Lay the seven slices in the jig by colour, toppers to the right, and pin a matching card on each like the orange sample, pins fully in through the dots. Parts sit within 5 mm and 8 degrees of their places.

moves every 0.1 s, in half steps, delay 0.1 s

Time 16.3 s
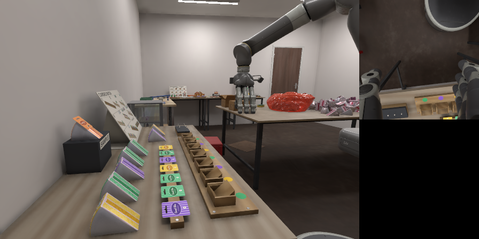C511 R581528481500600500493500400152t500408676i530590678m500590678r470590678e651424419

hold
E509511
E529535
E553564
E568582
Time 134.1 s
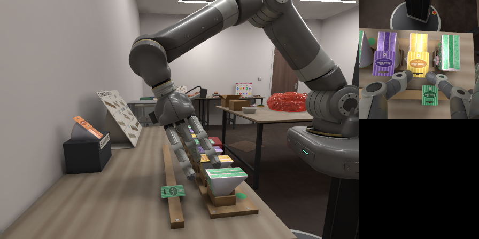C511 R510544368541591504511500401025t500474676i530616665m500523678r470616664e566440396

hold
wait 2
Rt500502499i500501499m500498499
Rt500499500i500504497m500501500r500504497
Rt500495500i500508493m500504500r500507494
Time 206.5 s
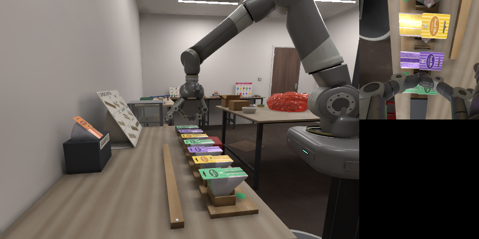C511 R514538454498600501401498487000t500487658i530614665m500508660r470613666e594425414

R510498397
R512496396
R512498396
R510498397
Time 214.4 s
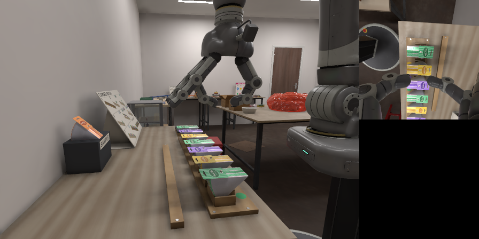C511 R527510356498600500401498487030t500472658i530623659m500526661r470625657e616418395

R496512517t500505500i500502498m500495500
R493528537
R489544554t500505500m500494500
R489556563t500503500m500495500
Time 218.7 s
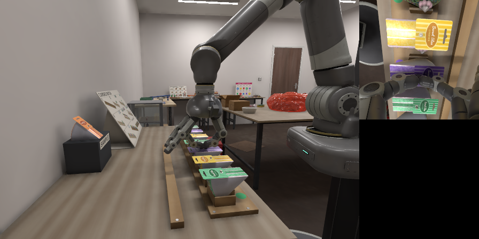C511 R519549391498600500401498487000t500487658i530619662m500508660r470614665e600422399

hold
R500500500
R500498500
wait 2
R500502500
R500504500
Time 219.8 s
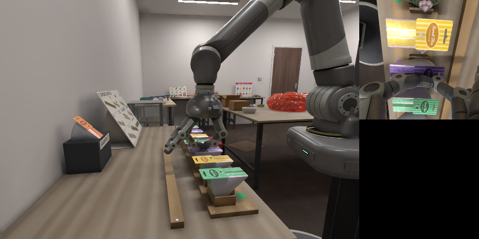C511 R519550391498600500401498487000t500487658i530619662m500509660r470613666e600422399

R500500500
hold
hold
R500498500
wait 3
Rt500501499m500499499
Rt500499500m500499500
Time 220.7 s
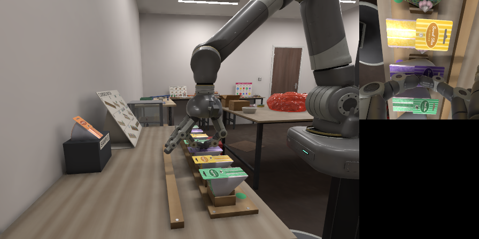C511 R519549391498600500401498487000t500487658i530619662m500509660r470613666e600422399

Rt500498500m500502500
Rt500497500m500503500
Rt500490500i500503498m500511500r500505496
Rt500486501i500504496m500516500r500508494
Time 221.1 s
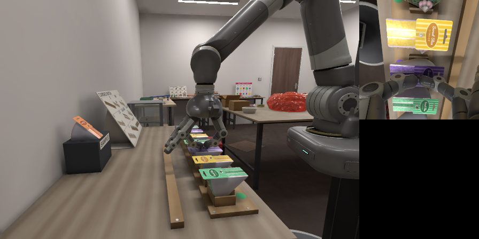C511 R519549391498600500401498487002t500485658i530619662m500511660r470614666e600422399

Ri500505496m500513500r500509493
Rt500493500i500505496r500506495
Rr500503497
hold
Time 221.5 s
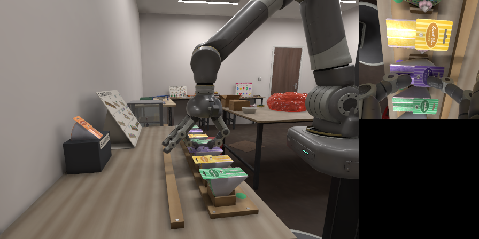C511 R519549391498600500401498487029t500473658i530622659m500525660r470623659e600422399

Rr500503497
Ri500501499
R500490500
R500472500
R500448502r500504496
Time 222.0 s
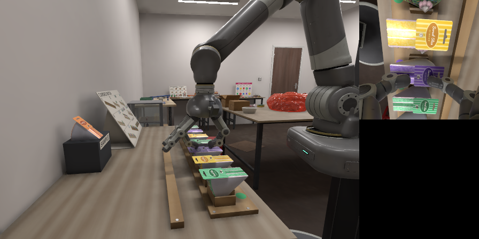C511 R519549391498600500401498487030t500472658i530624657m500525660r470622660e600421399

R500428502
R501416506
R504410509r500503497
R506410515
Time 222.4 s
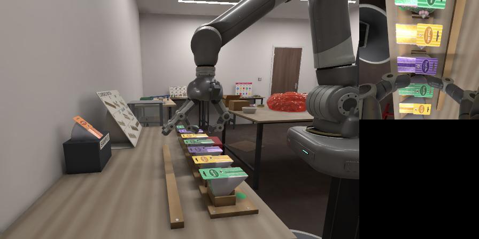C511 R520534392498600500401498487030t500472658i530625657m500525660r470622659e609419399

R507414519r500503497
R507428519
R506446515
R504466509
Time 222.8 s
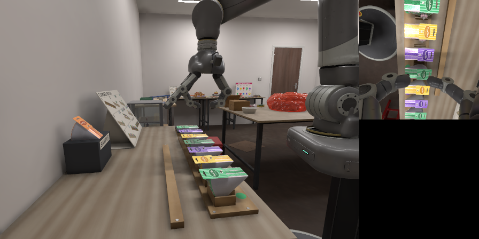C511 R521515395498600500401498487030t500472658i530625657m500525660r470621660e618418399

R501486504r500503497
hold
R500500500
Rr500503497
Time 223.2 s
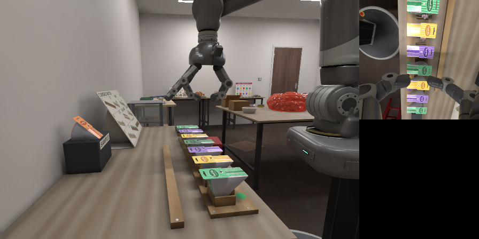C511 R522511396498600500401498487030t500472658i530625657m500525660r470620661e619418399

hold
Rr500503497
Rr500503497
Rr500506494
hold
Rr500507494
hold
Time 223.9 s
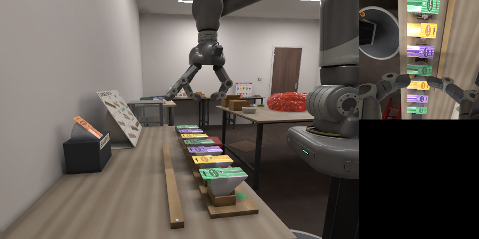C511 R522511396498600500401498487030t500472658i530625657m500525660r470618662e619418399

Rr500504497
Rr500503497
hold
hold
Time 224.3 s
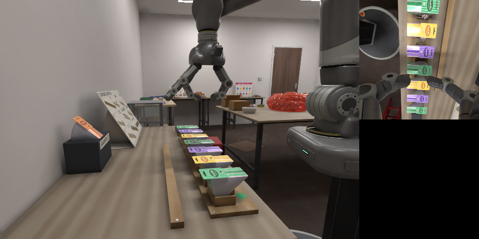C511 R522511396498600500401498487030t500472658i530625657m500525660r470623658e619418399

hold
hold
hold
hold
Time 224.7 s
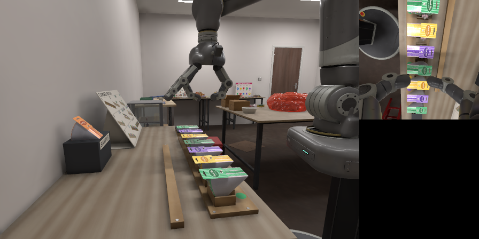C511 R522511396498600500401498487030t500472658i530625657m500525660r470624657e619418399

done
